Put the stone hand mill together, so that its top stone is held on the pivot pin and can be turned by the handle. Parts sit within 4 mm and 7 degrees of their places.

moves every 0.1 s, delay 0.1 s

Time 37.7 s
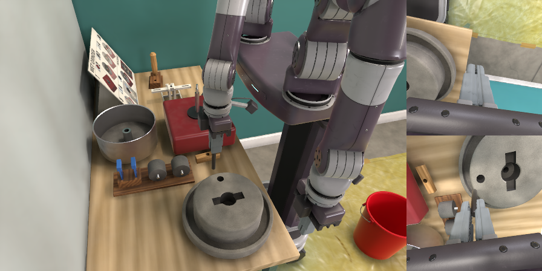C541 R508640390500600501525501403011e522532436 L555647335500600500525500403002e558523353

R520505454
R514511467
R508515481
R503511493
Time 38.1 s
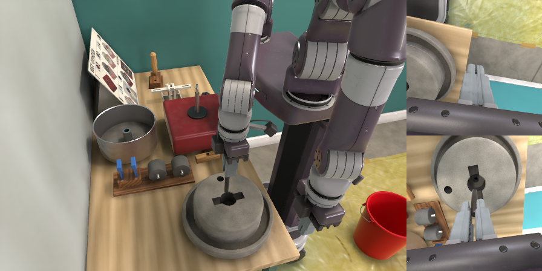C541 R516642372500600501525501403011e526543426 L555648335500600500525500403002e558523353

R501505499
hold
hold
hold
R500500501
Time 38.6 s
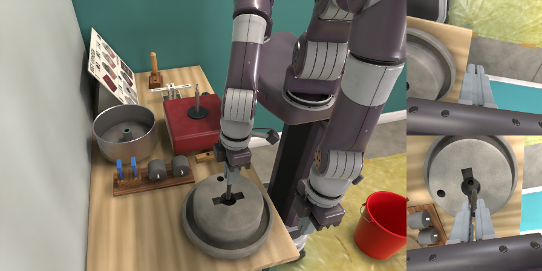C541 R517645370500600500525500403011e526546424 L555648335500600500525500403002e558523353

hold
R500499501
hold
R500500501
hold
R500502502
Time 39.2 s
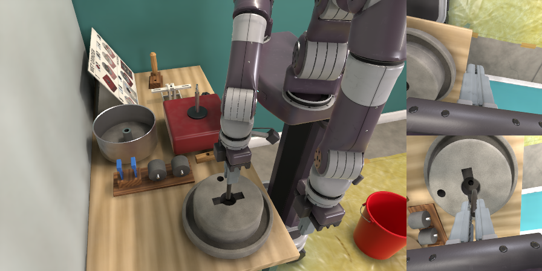C541 R517645370500600500525500403011e526546425 L555648335500600500525500403002e558523353

R501509503
R501516504
R501521505
R501522505
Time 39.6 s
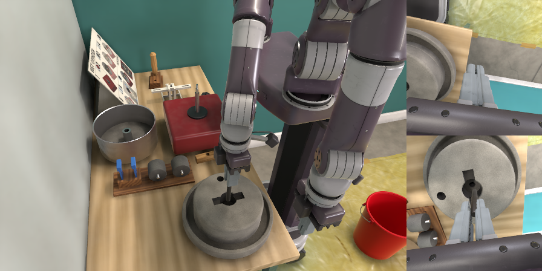C541 R517649371500600500525501403011e526547424 L555648335500600500525500403002e558523353

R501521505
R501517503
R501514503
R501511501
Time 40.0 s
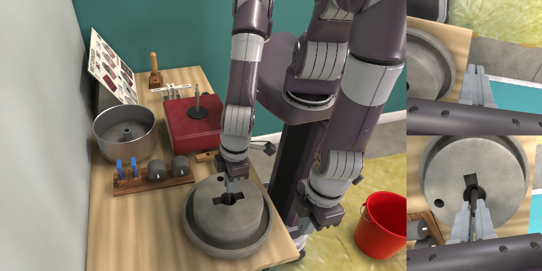C541 R517657372500600500525501403011e526552423 L555648335500600500525500403002e558523353

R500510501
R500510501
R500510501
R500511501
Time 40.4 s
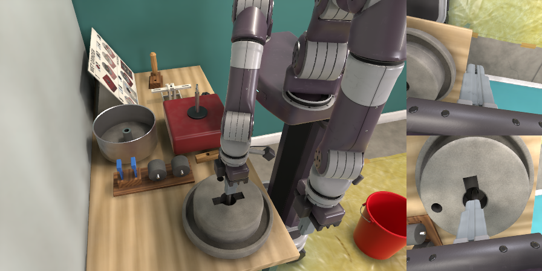C541 R517661372500600500525500403000e526556422 L555648335500600500525500403002e558523353

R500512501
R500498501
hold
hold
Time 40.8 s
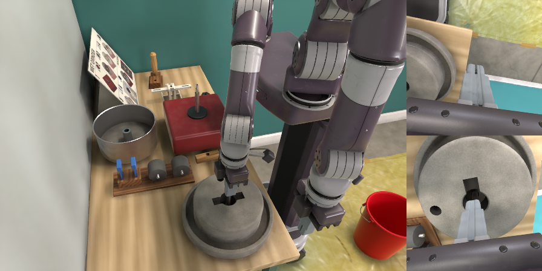C541 R517663372500600500525500403000e526557422 L555648335500600500525500403002e558523353

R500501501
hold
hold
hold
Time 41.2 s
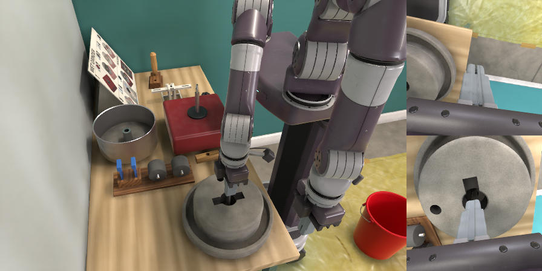C541 R517663372500600500525500403000e526557422 L555648335500600500525500403002e558523353

R499491503
R498483507500500500530
R492486522500499500500
R486495538
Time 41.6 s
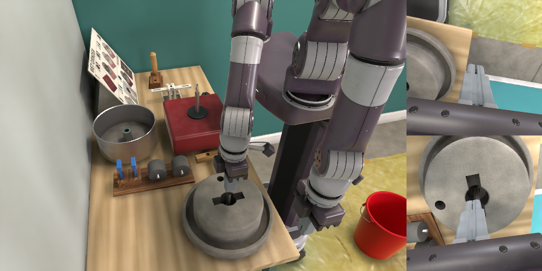C541 R517658374500600500526500403015e526553423 L555648335500600500525500403002e558523353

R483500547500498500500
R482503551500498500500
R483505553501498500500
R485505553501498500500
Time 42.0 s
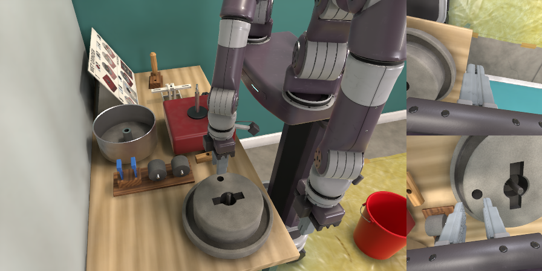C541 R510658394500600499528499404030e521543430 L555648335500600500525500403002e558524353

R487505554
R488507554501498501500
R490511554501498501500
R492515551501498500500
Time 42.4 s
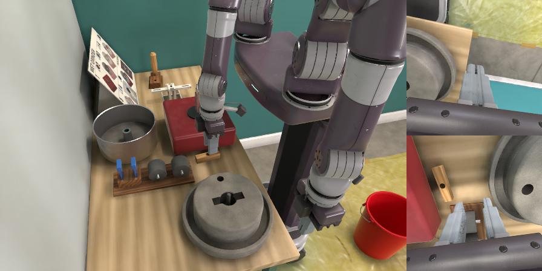C541 R504659416500600499531500405030e515537439 L555647335500600500525500403002e558523353

R496526541
R499535528501499500500
R501534515e495528499 Le500500499
R502526506
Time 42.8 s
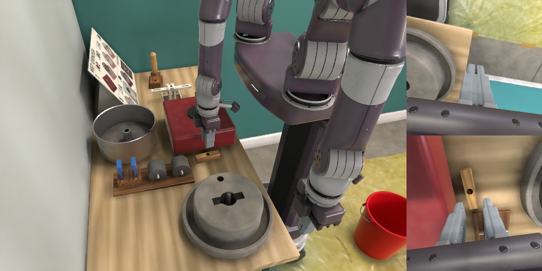C541 R503670431501600501532500405030e509542442 L555647335500600500525500403002e558523353

R502514502
hold
hold
hold
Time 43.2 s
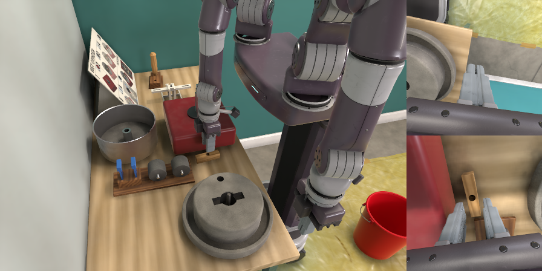C541 R504675432500600501533500405030e509548442 L555647335500600500525500403002e558523353

hold
hold
R500503501
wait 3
R500509501499500500500
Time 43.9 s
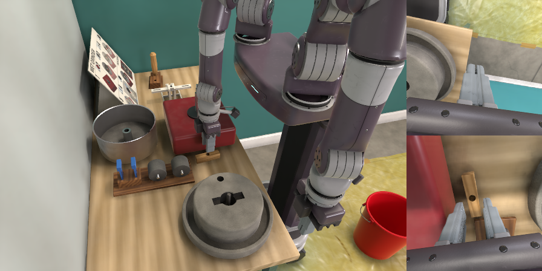C541 R504675432500600501533500405030e508549442 L555647335500600500525500403002e558523353

R500516502
R500518503500499500500
R500517503500499500500
R500516502
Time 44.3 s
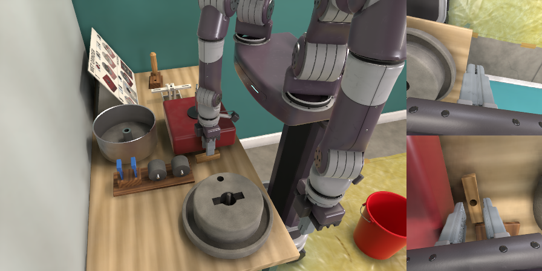C541 R504681433500600500533500406030e507555440 L555647335500600500525500403002e558523353

R500514501e501513501 Le500500499
R500513500e501512502 Le500500498
R500512500e501510501 Le500500498
R500508501
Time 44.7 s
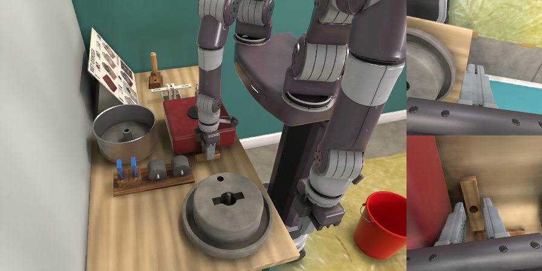C541 R504686433500600500533500406030e507559441 L555647335500600500525500403002e558523352

hold
hold
R500502501500500500470
hold
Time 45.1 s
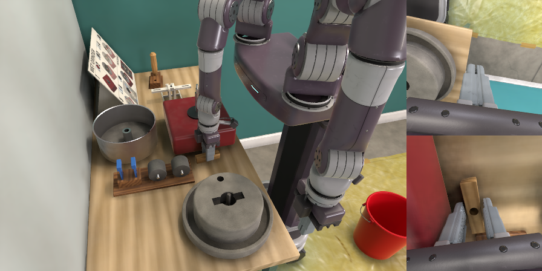C541 R503687433500600500533500406021e507560441 L555647335500600500525500403002e558523352

hold
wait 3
R501492500
R501480501e501478501 Le500500499
R500466501e500464500 Le500501503
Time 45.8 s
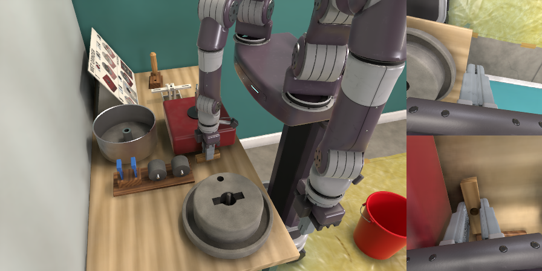C541 R504684433500600500533500406021e508556441 L555647335500600500525500403002e558523352

R500456500e501455501 Le500501504
R502452495
R504455487500501500500
R508469471
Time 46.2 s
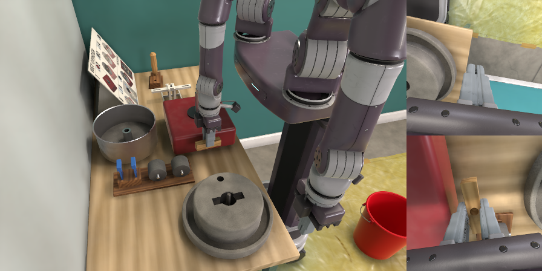C541 R504668432500600499533500406021e509541442 L555647335500600500525500403002e558523353

R511482455500501499500
R512490447500502499500
R512493446
R513494446500501500500
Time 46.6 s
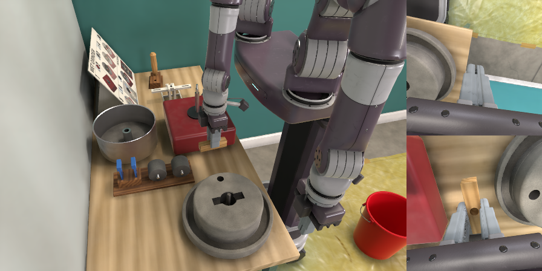C541 R508657412500600500531500405021e518536437 L555647335500600500525500403002e558523353

R513494446499502499500
R513494446499502499500
R512495446
R512497448499501500500
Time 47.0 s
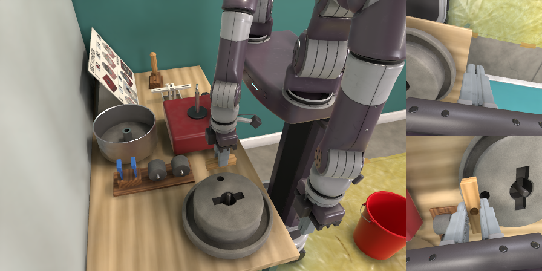C541 R513654392500600501528501404021e522540431 L555647335500600500525500403002e558523353

R511500453499502500500
R507509468
R504515483
R501512494
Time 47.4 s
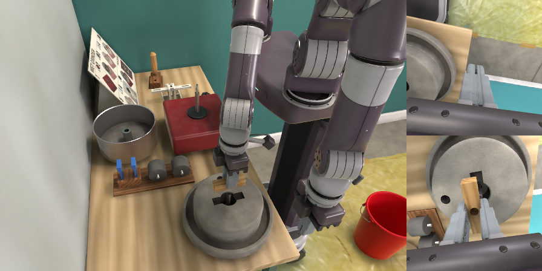C541 R517655374500600501526501404021e526550423 L555648335500600500525500403002e558524353

hold
hold
hold
hold
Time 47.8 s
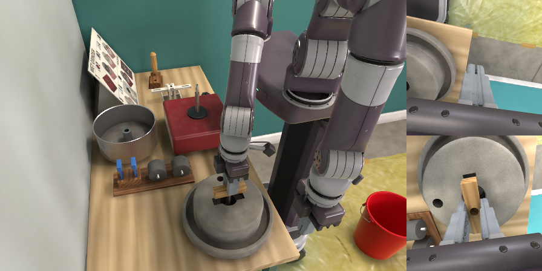C541 R517657372500600500527500404021e526553422 L555648335500600500525500403002e558523353

hold
R500500501
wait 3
R500502501
R500504501
R500506502
R500506502
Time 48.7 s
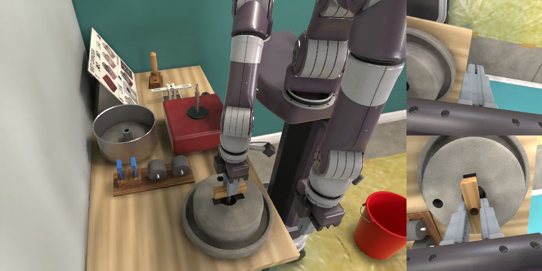C541 R517658372500600500527500404021e526553422 L555648335500600500525500403002e558523353

R500506501
R500506500
R500506500
R500507501
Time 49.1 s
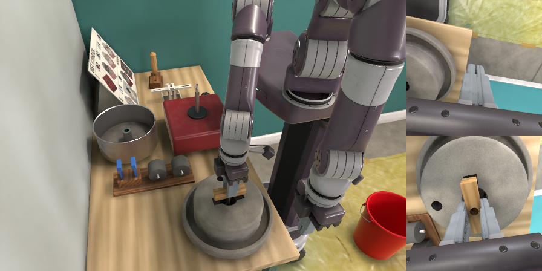C541 R517660372500600500527500404021e526555422 L555648335500600500525500403002e558523353

R500507501
R500506501
R500506501
R500507501
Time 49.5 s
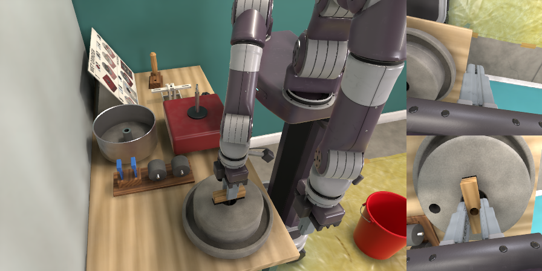C541 R517663372500600500527500404021e526557421 L555648335500600500525500403002e558523353

R500507501
R500506500
R500506501
R500506501
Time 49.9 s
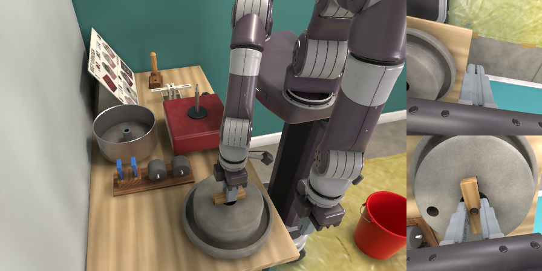C541 R517665372500600500527500404021e526559421 L555648335500600500525500403002e558523353

R500507501
R500507501
R500506501
R500505501
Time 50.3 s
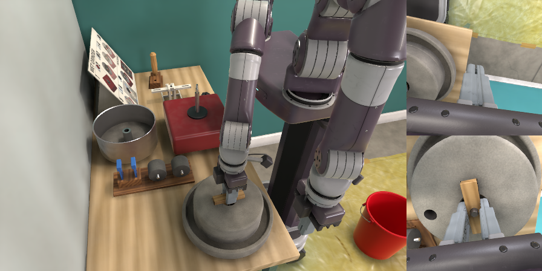C541 R517668372500600500527500404021e526561420 L555648335500600500525500403002e558523353

R500501501
hold
R500501500
hold
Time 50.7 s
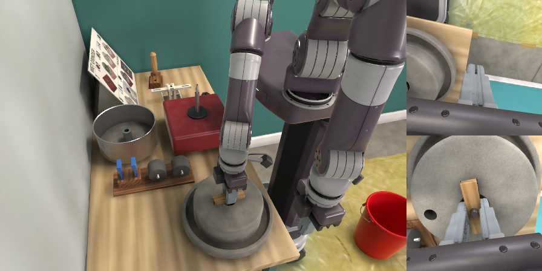C541 R517668372500600500527500404021e526561421 L555647335500600500525500403002e558523353

hold
hold
R500501501500500500515
hold
R500500501499500500500
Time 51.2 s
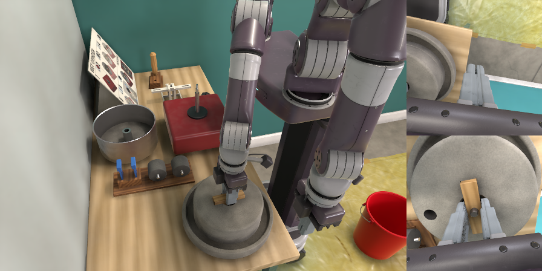C541 R517668372500600500527500404036e526561420 L555648335500600500525500403002e558524353

R500492501
R500483501
R497473509
R492468519500500500522
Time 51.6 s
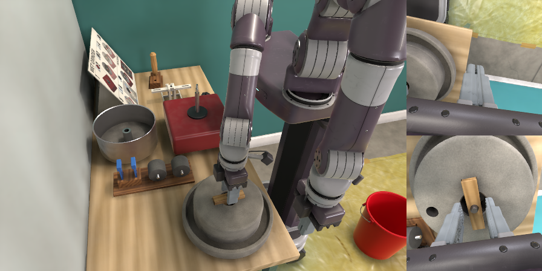C541 R517664372500600499527500404036e526558421 L555648335500600500525500403002e558523353

R485474533
R480486545
R478493551
R477495551
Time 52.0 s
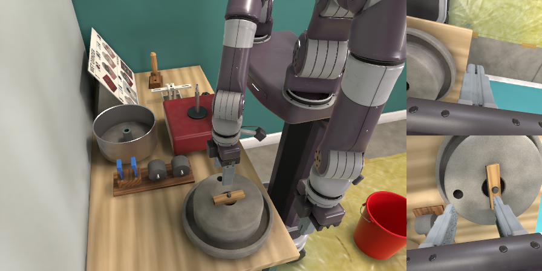C541 R510653387500600499527499404058e521540431 L555648335500600500525500403002e558524353

R477495552
R477496552
R477496552
R477496552
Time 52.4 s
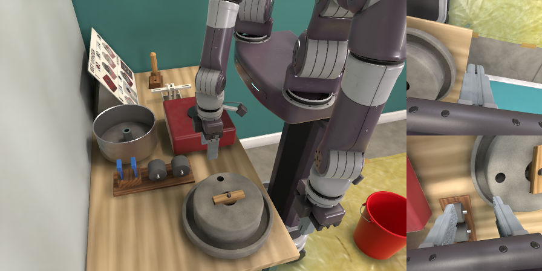C541 R501650408500600498527498404058e514531442 L555647335500600500525500403002e558523353

R477496552
R477496552
R478497552
R478497552
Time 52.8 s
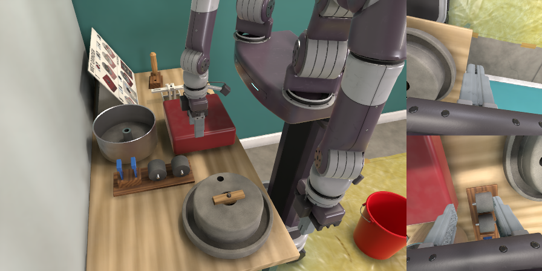C541 R491648429501600498527498404058e506526454 L555647335500600500525500403002e558523353

R478498553
R478498553502500501500
R479498553
R479498553
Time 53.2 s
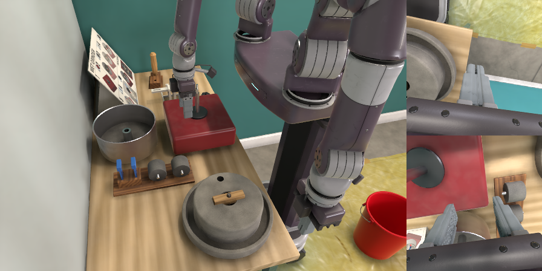C541 R482646451500600499527499404058e500522468 L555647335500600500525500403002e558523353

R479499554
R480500554
R481500554
R481500554
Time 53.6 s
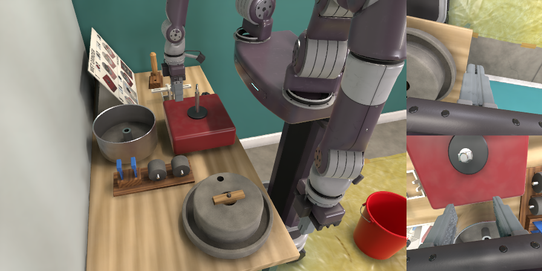C541 R474644469500600498527498404058e496521479 L555647335500600500525500403002e558523353

R481501554
R481502555
R481501555
R482501554
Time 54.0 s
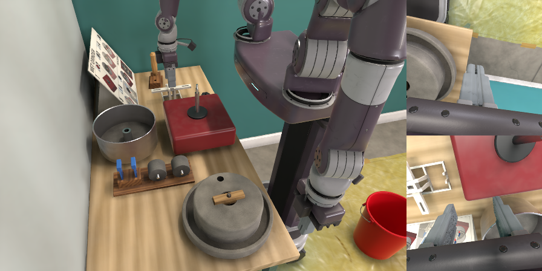C541 R466644491500600498527498404058e492522494 L555647335500600500525500403002e558523353

R483501554
R482501554
R482501554
R482502554502500500500
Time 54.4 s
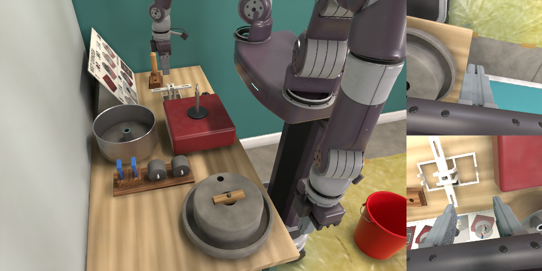C541 R458643513500600498527498404058e490524508 L555647335500600500525500403002e558523353

R482501555
R482501554
R482501554
R482501554
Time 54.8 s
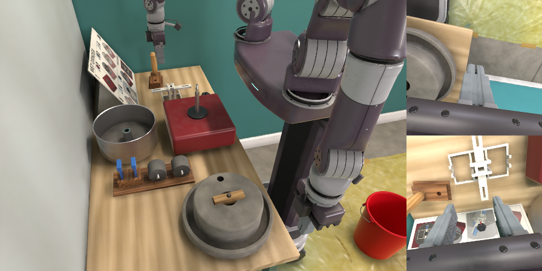C541 R450643538501600498527498404058e487531523 L555647335500600500525500403002e558523353

R482501554
R482501553
R483504551
R484507548
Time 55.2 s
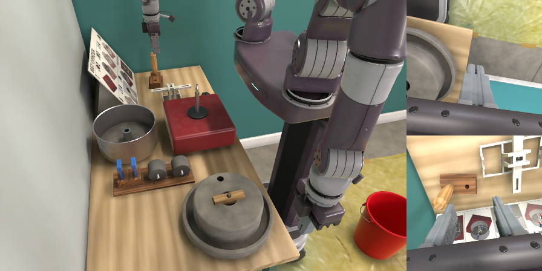C541 R442643560501600498527498404058e484540534 L555647335500600500525500403002e558523353

R489512535
R494517519
R498514508
hold
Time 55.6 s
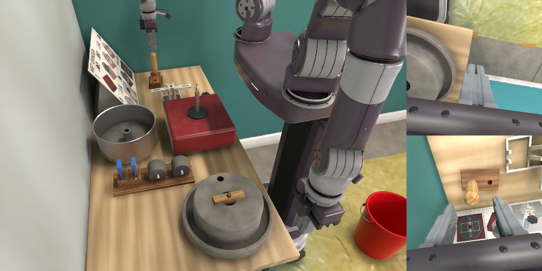C541 R438648572501600498527498404058e483550540 L555647335500600500525500403002e558523353

R500503500
hold
R500502500
hold
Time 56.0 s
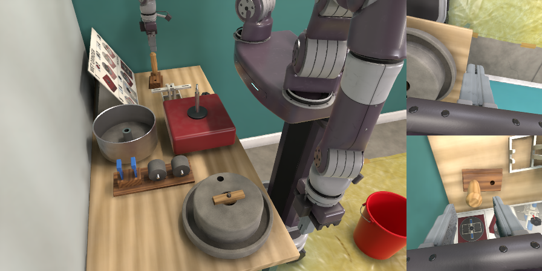C541 R438648573500600499527499404058e482550540 L555647335500600500525500403002e558523353

R501504500
R501511500501500500500
R500519500
R500526500
R500531501
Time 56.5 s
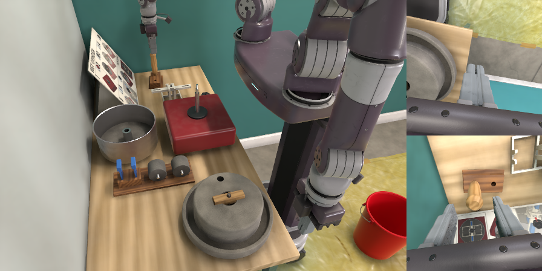C541 R438652573501600500527500404058e482552540 L555647335500600500525500403002e558523353

R500533501
R500530500
R500524500
R500516500
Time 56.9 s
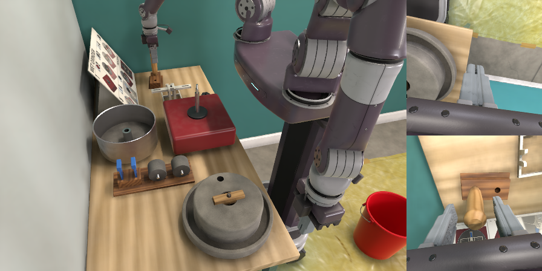C541 R438665573501600500527500404058e480562542 L555647335500600500525500403002e558523353

R500508500
hold
hold
R500501500500500500460
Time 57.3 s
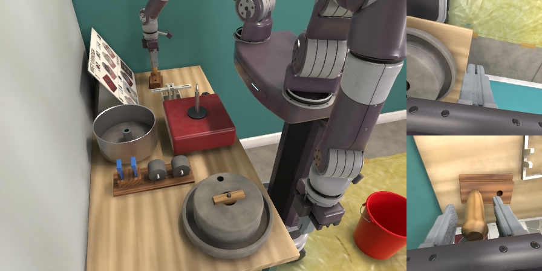C541 R438669573500600500527500404058e480566542 L555647335500600500525500403002e558523353

R500502500500500500460
R501502500500500500460
R501502500500500500490
R501502500500500500490
R500502500500500500490
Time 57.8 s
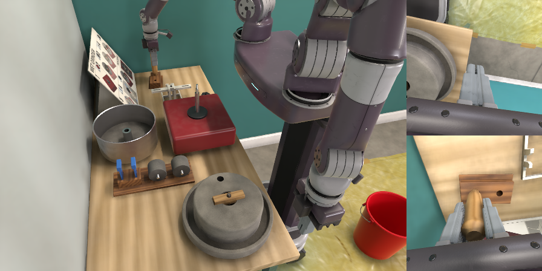C541 R438669573500600500527500404029e480566542 L555647335500600500525500403002e558523353

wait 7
R501503499
hold
hold
hold
